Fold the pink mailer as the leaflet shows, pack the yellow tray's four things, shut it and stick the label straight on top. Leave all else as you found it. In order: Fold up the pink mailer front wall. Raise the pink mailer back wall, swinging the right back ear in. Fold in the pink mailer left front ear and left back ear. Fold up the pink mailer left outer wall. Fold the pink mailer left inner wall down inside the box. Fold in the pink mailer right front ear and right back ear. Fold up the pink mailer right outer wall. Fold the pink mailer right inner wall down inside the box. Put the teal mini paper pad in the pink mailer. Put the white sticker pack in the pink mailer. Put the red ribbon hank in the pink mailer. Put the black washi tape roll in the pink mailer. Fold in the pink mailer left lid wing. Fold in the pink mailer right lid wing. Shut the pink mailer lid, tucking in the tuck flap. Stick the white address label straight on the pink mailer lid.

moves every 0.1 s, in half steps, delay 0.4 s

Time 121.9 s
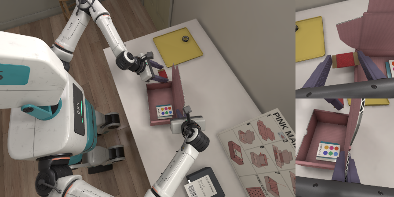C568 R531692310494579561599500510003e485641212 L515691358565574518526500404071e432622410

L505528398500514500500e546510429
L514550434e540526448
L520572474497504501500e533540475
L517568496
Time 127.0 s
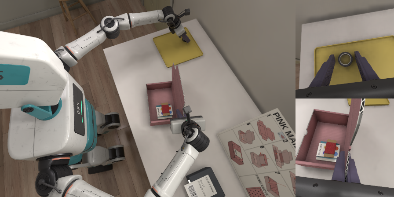C568 R531692310494579561599500510003e485641212 L555714441551584519535500406054e449653405

hold
hold
L501502498500500500497
hold
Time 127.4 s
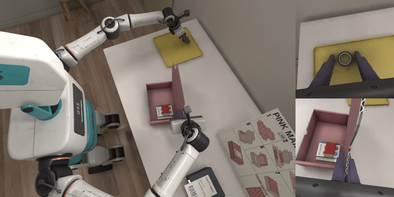C568 R531692310494579561599500510003e485641212 L555714441551584519535500406054e450653404

L501502498500500500497
hold
L500502500500500500497
hold
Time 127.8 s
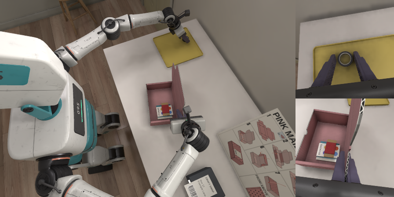C568 R531692310494579561599500510003e485641212 L555714441551584519535500406048e450653404

L500502500500500500497
hold
L500502500500500500497
hold
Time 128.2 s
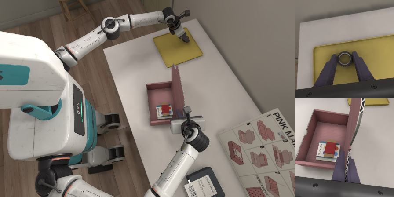C568 R531692310494579561599500510003e485641212 L555714441551584519535500406042e449653404

L500496500
L500464500
L502434501
L500448500
hold
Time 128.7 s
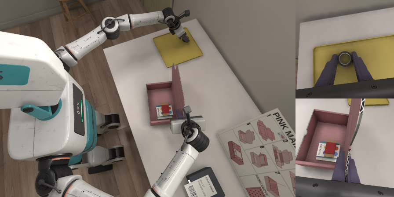C568 R531692310494579561599500510003e485641212 L555714441551584519535500406039e449653404

hold
hold
hold
hold
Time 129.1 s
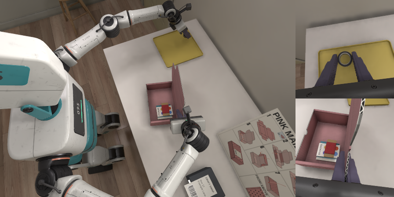C568 R531692310494579561599500510003e485641212 L555704441551584519535500406039e449649404

L499500502
hold
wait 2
L488494477500502500500
L475490457500504500500
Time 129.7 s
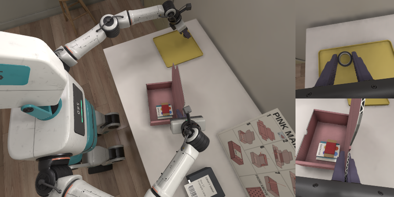C568 R531692310494579561599500510003e485641212 L555704441551584519535500406039e449649404

L468486449500504500500e451460542
L465488441500504500500
L456484422497506501500
L446480404497508501500
L441480396499510502500
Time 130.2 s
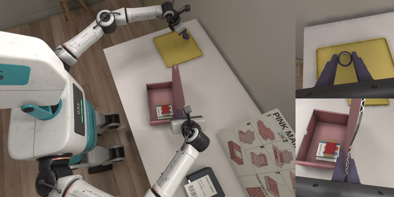C568 R531692310494579561599500510003e485641212 L552703435551584519534500406039e441643411

L439480395499510502500
L441478396499508502500
L441478396499508502500
L443480395499510502500e486472498
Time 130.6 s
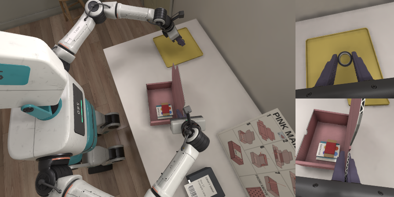C568 R531692310494579561599500510003e485641212 L541699417553584516530500404039e430635418

L446482394499510502500e495470491
L450488389499508502500e510474482
L458492386499508502500e520474474
L466496383499510502500e533474464
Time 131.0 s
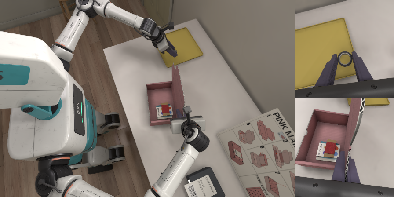C568 R531692310494579561599500510003e485641212 L530695397553584513524500403039e426632419

L473500381499510502500e542474455
L475506382499508502500e547474446
L479512388500508500500
L487536414500506500500
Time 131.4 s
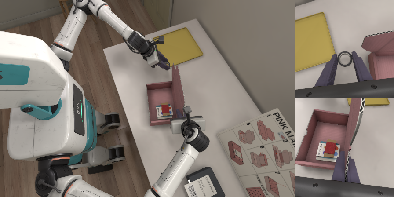C568 R531692310494579561599500510003e485641212 L518692370554584509517500402039e429624414

L494560443498504499500
L502578475
L505582493e528534490
L504564502499502502500
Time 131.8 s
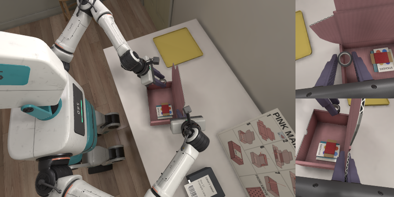C568 R531692310494579561599500510003e485641212 L513693347554584507512501401039e437620404

L500538500500502500515
L500518500
L500506500500500500500
hold
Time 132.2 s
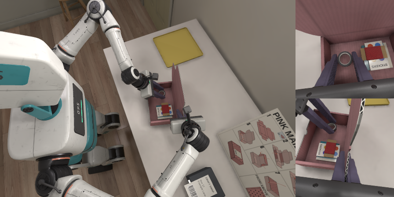C568 R531692310494579561599500510003e485641212 L513711340554584506510500401039e446627399

hold
hold
hold
hold
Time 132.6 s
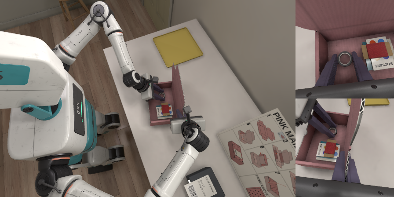C568 R531692310494579561600500510003e485641212 L513714340554584505510500400045e447628399

L497450501
L494404504500502500500
L496396514499510497500e450458530
L506418531498522495500e438482552
L519448552493540491500e423522582
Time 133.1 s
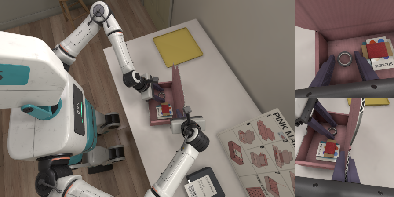C568 R531692310494579561599500510003e485641212 L513713340554584505510500400054e447628399

L527472568493554486500
L527484573494556484500
L525486563495552487500
L525486559495548487500
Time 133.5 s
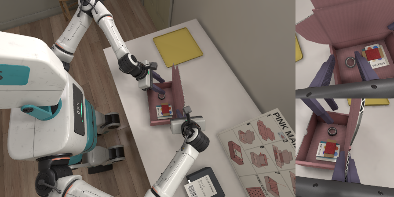C568 R531692310494579561599500510003e485641212 L514693345557582497497498400054e437621406

L523486558496548485500e471568531
L522486560496550485500e489574521
L520486563496554485500e510566507
L521484562494556484500e529546493
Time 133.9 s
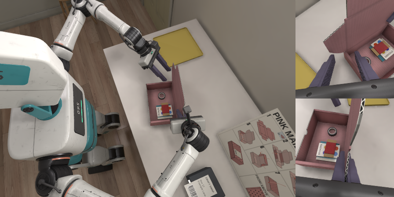C568 R531692310494579561599500510003e485641212 L519689360558575469458495409054e420634423

L513488541495540487500e528526490
L505492513
hold
hold
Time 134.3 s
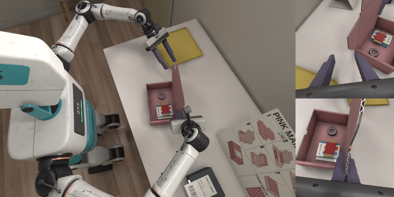C568 R531692310494579561600500510003e485641212 L525685375547566442423498436054e419651427

L538498497
L569496491500500500500
L563496466
L534494452
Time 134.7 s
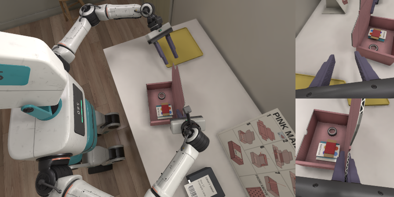C568 R531692310494579561599500510003e485641212 L525684377545564438419500442054e421652426

L488494462
L449498478501502498500
L438496477501512498500
L447496462500524500500
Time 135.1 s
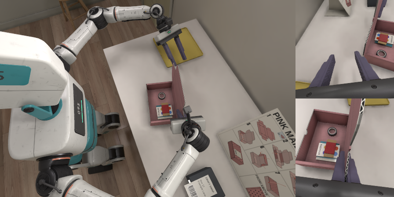C568 R531692310494579561599500510003e485641212 L537683371544564437419499442054e433651419

L463496445499534502500
L477496433499540502500
L494496428499542502500
L507496429497542501500e576492441
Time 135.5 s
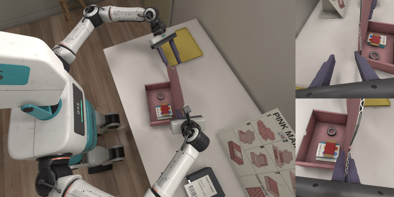C568 R530692309492579561599500512003e485642212 L526682365540564435414501449054e427651423

L512496438497536501500e573492438
L514496452500528500461
L509498474500516500500
L506500492
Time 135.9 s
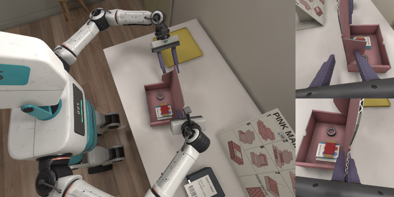C568 R531692309493579561599500511003e485642212 L524682353520565427404500473054e435651418

L504500502
L505500502498500499460
L505500502500502500479
L506500501500504500500
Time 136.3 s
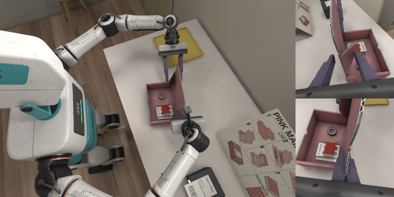C568 R531692310494579561600500509003e485641212 L526681345507565424400499490042e448650406

L506500501500504500500
R500500500500500500540 L505500502500504500500
R498500499500498500540
R498500499500498500540
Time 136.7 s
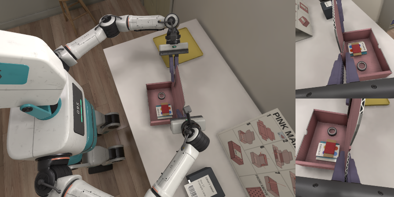C568 R531692310494579561600500510003e485641212 L527681345505564424400500493006e449650404

R498500499500498500540
R500500500500498500540
R501500498500500500527
R500500500
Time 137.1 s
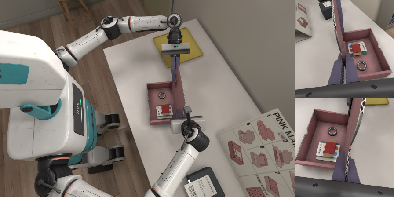C568 R531692310494579561600500509003e485641212 L527681345504564423400500495006e451650402

hold
R501498494503502499500
R507490464507518499500
R513480431514536497500
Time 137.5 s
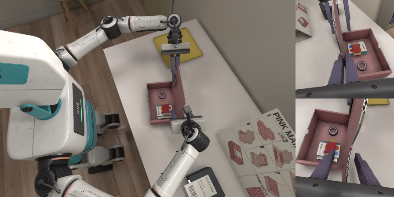C568 R531692310494579561600501510055e485641212 L527681345504564424400500494006e451650402

R513476414519544497500
R512478413519544497500
R512478413519546497500
R509480419516542498500
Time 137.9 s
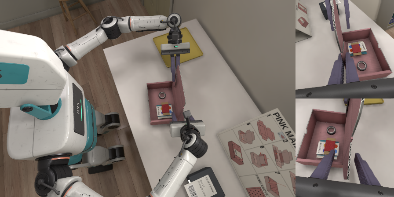C568 R532689302504575566600499496055e480641201 L527681345504564424400500494006e451650402

R505486450511526500500
hold
hold
L500500500
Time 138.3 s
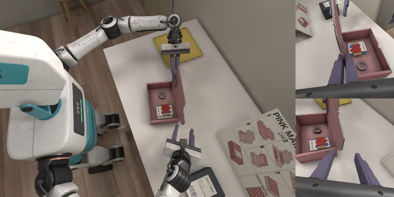C568 R534685285526566570594499466055e468643184 L527681345504564424400500494006e451650402

R506500501
R537496510498500499500
R565494522499502497500
R553494543e542482549
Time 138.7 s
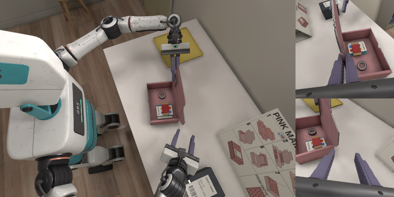C568 R535684281531564570591501459055e462644179 L527681345504564424400500494006e451650402

R522494555498502499500e532480542
R480494537e506486511
R446498514500500500500e480490480
R436498511500488500500e482496481
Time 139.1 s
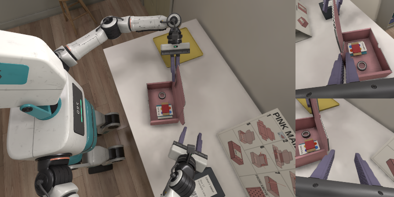C568 R544683285532564570591500458055e467643184 L527681345504564424400500494006e451650403

R440496528500476500500
R453496547500466500500
R465496559502460501500
R482496566501458503500 L507500499501494498500
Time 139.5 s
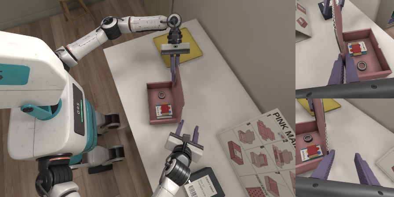C568 R538682291532565569591499459055e469640187 L527681345503564423400500496006e451650402

R494496569499458502500
R501496564500464500500
R504498550503472499461
R504498526503484499500
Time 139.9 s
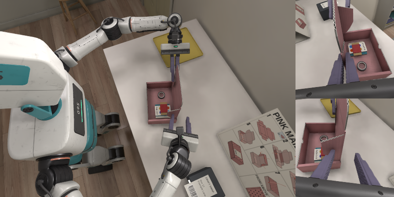C568 R529682301513565575599499483055e473641190 L527681345502564423400499497006e451650401

R504500506
R505500498
R505502493500502500525
R506508485
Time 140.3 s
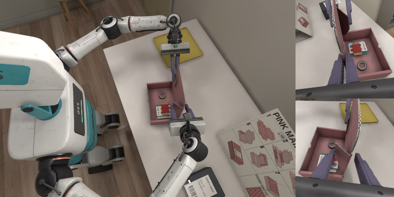C568 R529681313494565576600500508055e483644205 L528681345505564424400500494006e450650403

R511510470
R520484450498508495500
R526450440495512487500
R532426451494512478500e472456468
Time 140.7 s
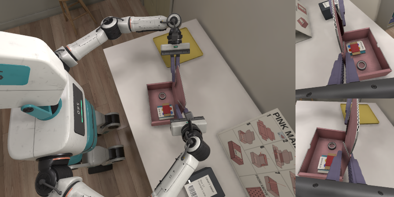C568 R530682312494565576600499509016e483645206 L527681345504564424400500495006e451650402

R538420468496510474500
R543414491499508471500
R545412511500504470500
R532426542499496473500
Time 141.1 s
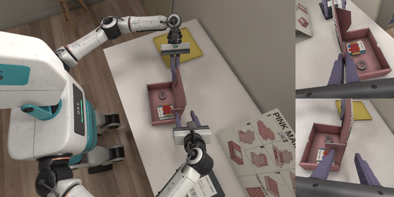C568 R535675301503567574600493503055e480643201 L527681345504564424400500494006e451650403

R514446567498492475500
R502464581496490479500
R494474578496488483500
R495486550498492490500
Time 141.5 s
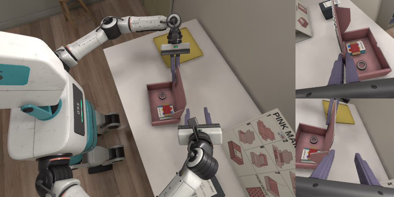C568 R544655303521565574595469500055e479633204 L527681345504564424400500494006e451650402

hold
R501500498503500499500
L500500500
hold
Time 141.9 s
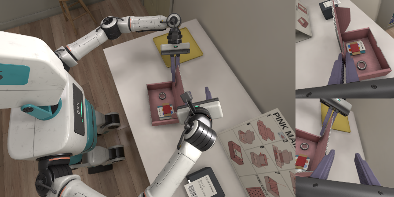C568 R544649318523564573591458508055e482629213 L527681345504564424400500494006e451650402

R497500503e497492501
R483502514500496500500
R468504523500492500500
R456508516
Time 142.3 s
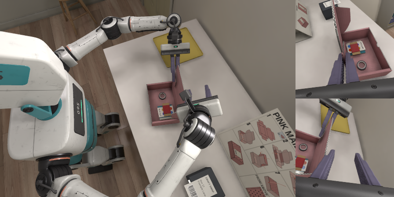C568 R544649318523563574590457508055e482629214 L527681345504564424400500494006e451650402

R452514501501498503500
R451528496499498506500
R456544496497498512500
R469564497495500522500
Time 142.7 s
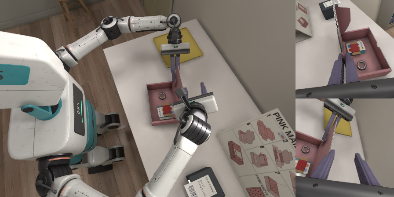C568 R538650321521563575590457511055e481628213 L527681345504564424400500495006e451650402

R484580497493500532500
R498586499494498534500
R502578501495498531485 L502500501500498500500
R487558499494500524500 L496500500501500492500
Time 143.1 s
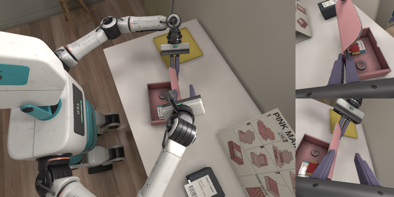C568 R530654320517564575592463511055e480629208 L527681345504565424400501496006e451650403

R468532499495502515500e498500495 L487502499502502481500
R459516499 L479504498503500473500
R464510497499500502500 L476506496504502467500
R462512497 L477508497504502467500e440508552
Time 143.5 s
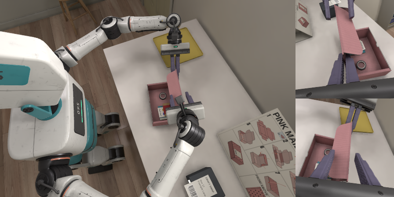C568 R527671320499569573599488513055e484637212 L527681345506565424400503494006e449651404

R464516497 L479510498504502467500
R465518496 L479512498504500467500
R467520496 L479514498504500467500
R471522496 L481516498505500467500
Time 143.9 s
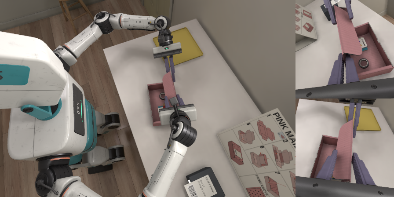C568 R519673320498569572599491512041e482636207 L523682345522563426404527495006e437653417

R473526497498500499500 L481516498505500467500
R473534497498500488500 L481520498505502467500
R476536496500500474500 L483522499505502467500
R478538495503500469500 L486522498505500469500
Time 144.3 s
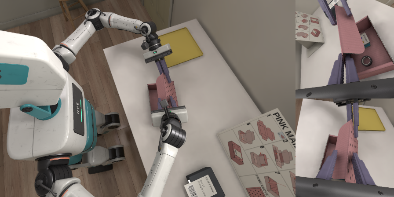C568 R512676319498569573599490512041e480636203 L518684344539557428415553496006e425656425

R482538496504500467500 L486522498505500469500
R485540495502500466500 L487522499503500469500
R485540495502500466500 L488522497503500469500
R486542496502500466500 L490522498505500469500
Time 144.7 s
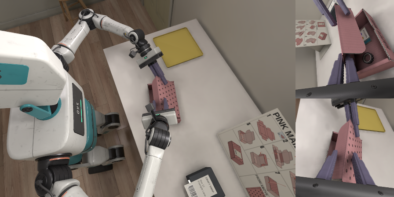C568 R507681319508567574597477511041e477636199 L515688344552548430430572498006e416660428

R488538497503500469500 L492520499504502471500
R494526499502500481500 L496514500501500483500
L500506500500500496500
hold
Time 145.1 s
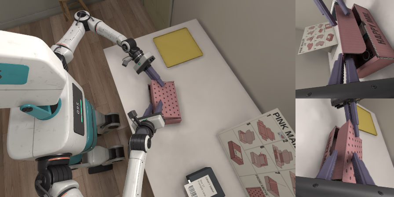C568 R503689318525560576587451510041e474635194 L512692343563535431452588501006e407664431

hold
L500500500499500502526
hold
hold
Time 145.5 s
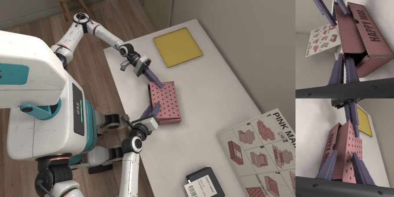C568 R502693318532556577580441509041e474640193 L511694343567528431463593502006e404668431

hold
hold
hold
hold
hold
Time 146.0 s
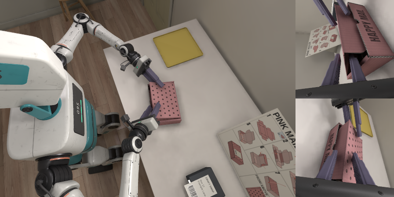C568 R502693318532556577580441509041e474640193 L511694343567529431462593502032e404668431

L498500504
L484494528
L464490558
R503502499 L456490581
R503504497497500501519 L463492591
R502504495497502507500 L477496562
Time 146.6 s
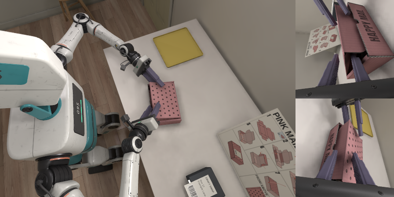C568 R502693318532556577580441510041e474640193 L509694346567529431462593502032e401668432

R500504496497502516500 L493498521
R498506495495502522500
R495504496495500522500
R493506497496500524500
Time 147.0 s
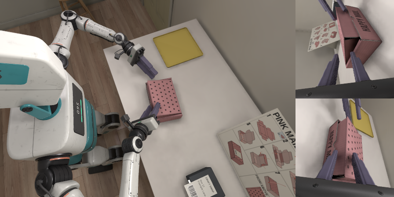C568 R501693318531557576581442510040e474640193 L502692361567529431462593502032e388665433

R494512499496502529500
R494518499496500529500
R494520499498500525500
R494522499
